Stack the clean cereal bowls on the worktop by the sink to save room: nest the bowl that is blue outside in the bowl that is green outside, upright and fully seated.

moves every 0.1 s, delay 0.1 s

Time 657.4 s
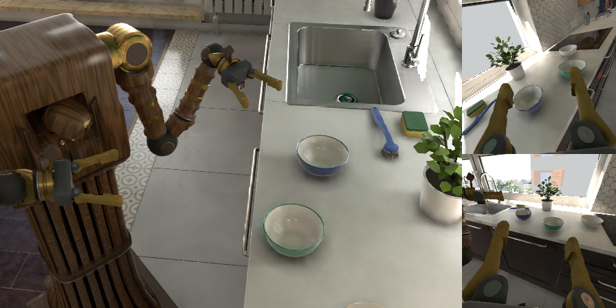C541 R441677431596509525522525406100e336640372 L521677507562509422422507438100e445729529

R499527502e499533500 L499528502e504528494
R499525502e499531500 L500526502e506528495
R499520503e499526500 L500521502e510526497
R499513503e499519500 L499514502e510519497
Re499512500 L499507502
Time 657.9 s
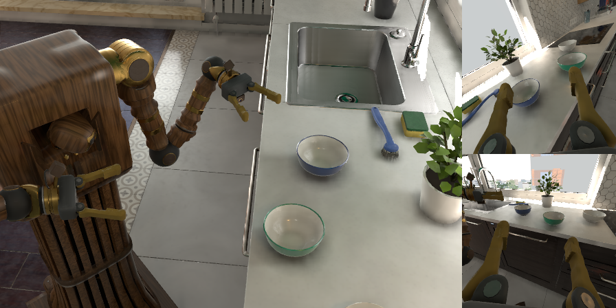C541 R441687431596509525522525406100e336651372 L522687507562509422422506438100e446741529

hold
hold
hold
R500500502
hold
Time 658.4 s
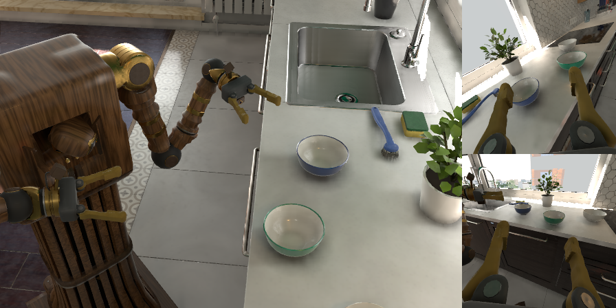C541 R441688431596509525522525406100e336653372 L522688507562509422422507438100e447743529

hold
hold
hold
hold
L501502501504500500496
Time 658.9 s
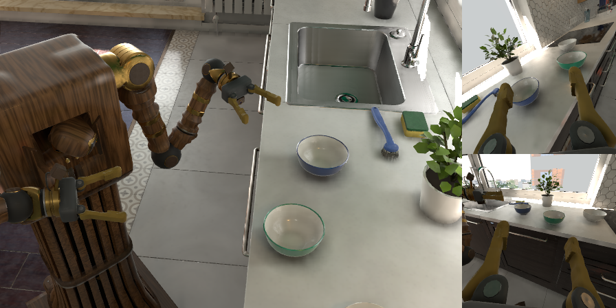C541 R441689431596509525522525406100e336653372 L522689507562509422422507438100e447743529

L503504500509501500490
L505507498515501500500
L507509497520501500494
L508510496522501500500
L509511496524501500493
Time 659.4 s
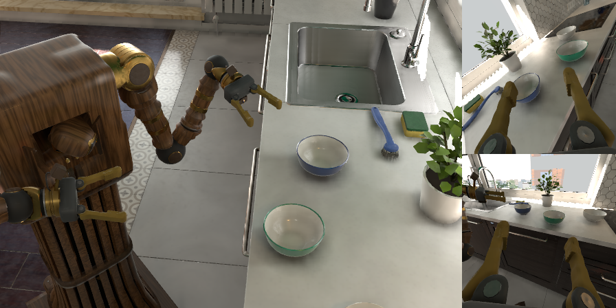C541 R441689431596509525522525406100e336653372 L524691505561522424421517441084e450742533

L509511497524501500500
L509511497524501500494
L509511497524502500500e527484525
L509511497525502500494e528480533
L509511497525501500500e528474540
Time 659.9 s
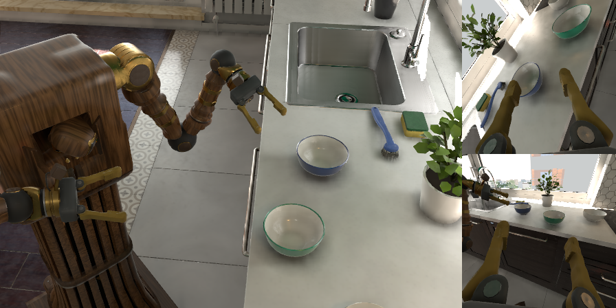C541 R441689431596509525522525406100e336653372 L528695503560546434420535451068e459738543

L509511498525501500494e530469544
L508510497524501500500e532463544
L509510497524502500493e535458541
L509510497524502500500e538452538
L509510497524502501494e540447533
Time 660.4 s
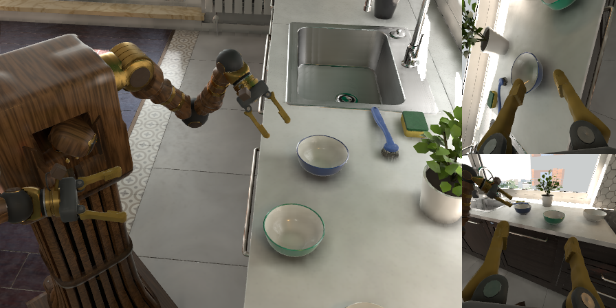C541 R441689431596509525522525406100e336653372 L532700501559565452419549467052e468727561

L508510497524502501500e542441528
L508510498524501500496e543435523
L508510499524501500500e543425522
L509509499524502500500e544405522
L508508499523502500500e544395511
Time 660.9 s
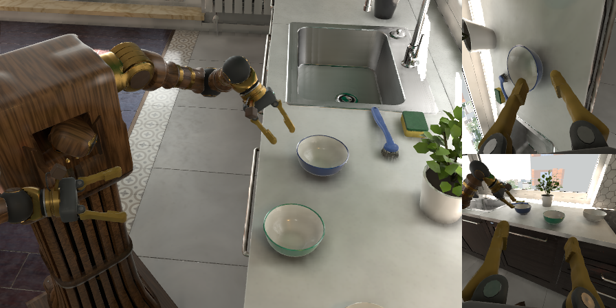C541 R441689431596509525522525406100e336653372 L536704499558578476419557486042e480707573

L507508498521502501500e541398499
L505506498517502501500e534417489
L503504498513502501500
L501502500508501500500
hold
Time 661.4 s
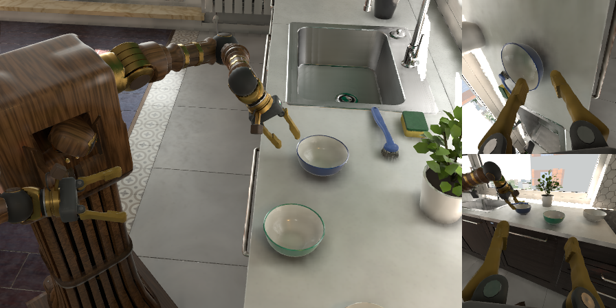C541 R441689431596509525522525406100e336653372 L539707498557582495418558502042e491678577

hold
hold
hold
hold
hold
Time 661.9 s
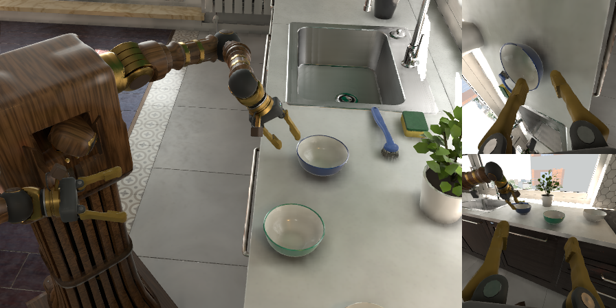C541 R441689431596509525522525406100e336653372 L539707498558582497418558504042e493675576

hold
L498498503
hold
hold
hold
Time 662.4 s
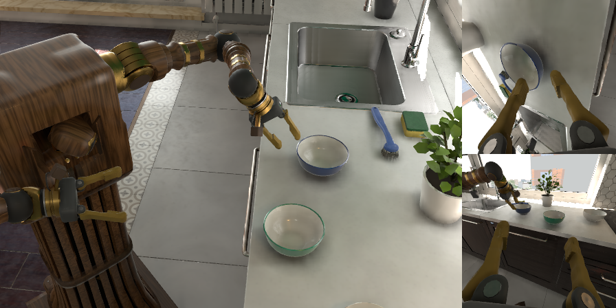C541 R441689431596509525522525406100e336653372 L539707498558582497418558504042e493675576

L504507502500501500493
L510516501500501500485
L516524501
L518527501
L516524501
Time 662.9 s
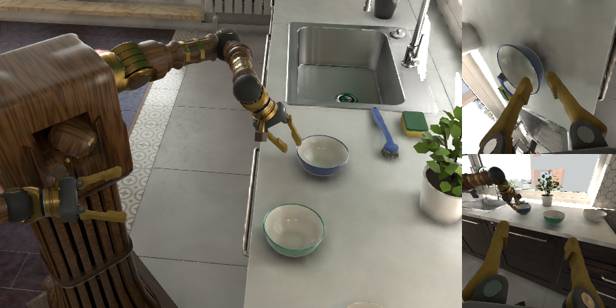C541 R441689431596509525522525406100e336653372 L542712498558582497418558504027e493674576

L512519502
L507512502
hold
hold
L499499503500500500473
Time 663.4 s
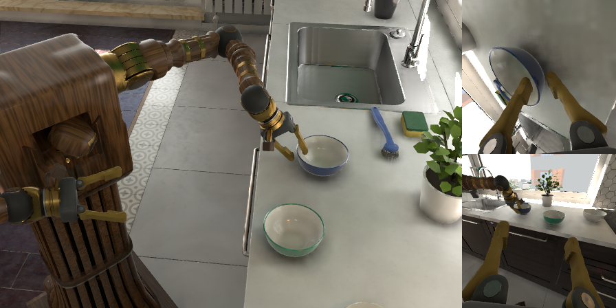C541 R441689431596509525522525406100e336653372 L547719497558582497418558504027e494671575

hold
hold
hold
hold
hold
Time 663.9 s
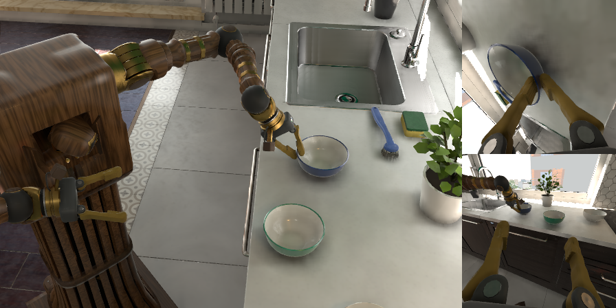C541 R441689431596509525522525406100e336653372 L547719497557582497418558504006e494671575

hold
hold
hold
hold
hold
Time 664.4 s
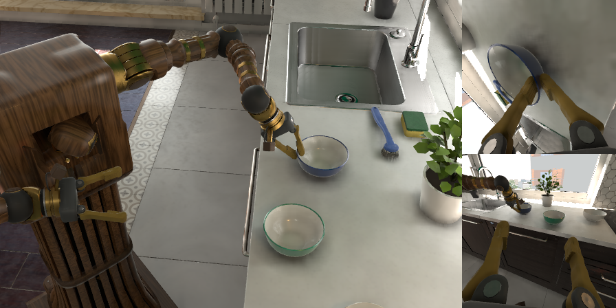C541 R441689431596509525522525406100e336653372 L547719497557582497418557504006e494671575

L498498503
hold
hold
L497488502
L497477500
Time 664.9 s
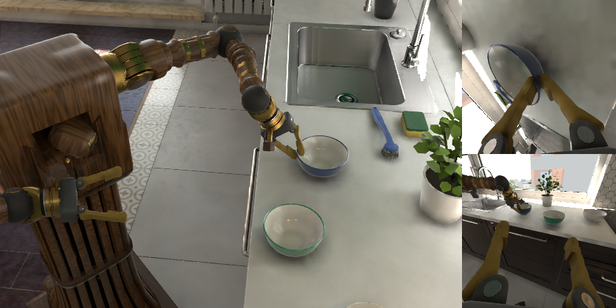C541 R441689431596509525522525406100e336653372 L547719497557582497418557504006e494671575

L496460495499503499500
L494447489499507499500
Re500505498 L489444476499512500500e516463478
L483448463499516500500
L477464448499519501500
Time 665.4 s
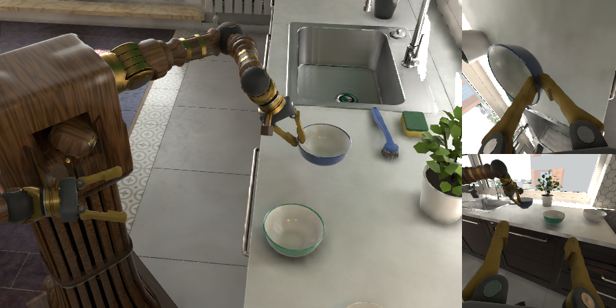C541 R441689431596509525522525406100e336653372 L545703493556582492418557510006e495668574

L473477438499520500500
L472489433498520500500
L471495432498520500500
L471498431498520501500
L471500432498520501500
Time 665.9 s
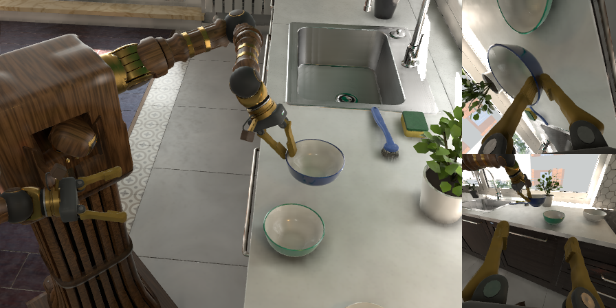C541 R441689431596509525522525406100e336653372 L535696468551583477423556531005e502652561

L471503434498520501500
L474507440498518500500
L479512453498513500500
L485514468498508500500e505490456
L491511483
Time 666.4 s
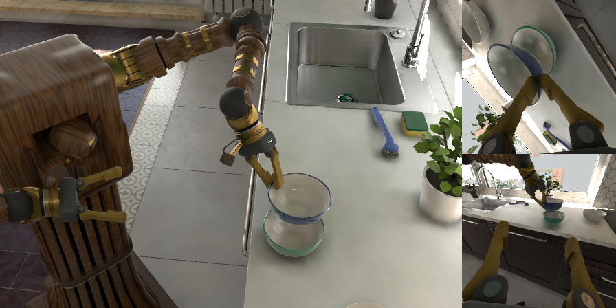C541 R441689431596509525522525406100e336653372 L525699443543584465431555548005e506642542

L496506493
hold
hold
hold
L499498502499500499500
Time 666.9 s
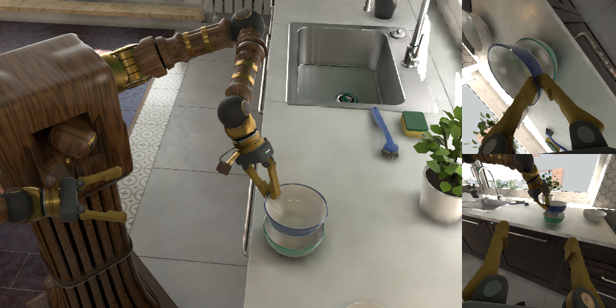C541 R441689431596509525522525406100e336653372 L524701440542583464432555549005e506641537

hold
hold
L500509502500500499500
L500519501501499498500
L500527501
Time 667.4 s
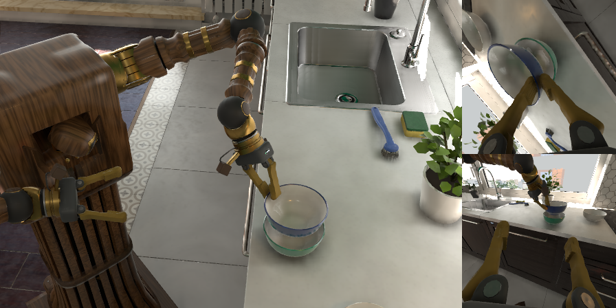C541 R441689431596509525522525406100e336653372 L524703440542583463433556549005e506641538

L500528501501500499500
L499524502
L499518503
L499510502
hold
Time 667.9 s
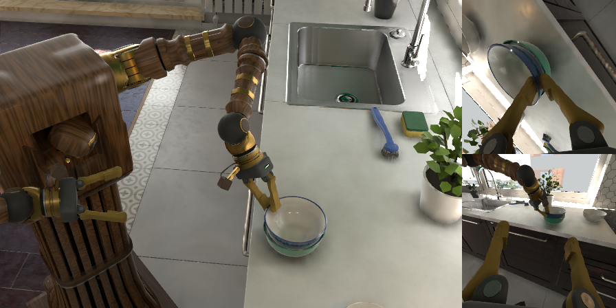C541 R441689431596509525522525406100e336653372 L525713440543583465433555549005e508644535

hold
hold
L499500502500500500510
L499500502500500500509
hold
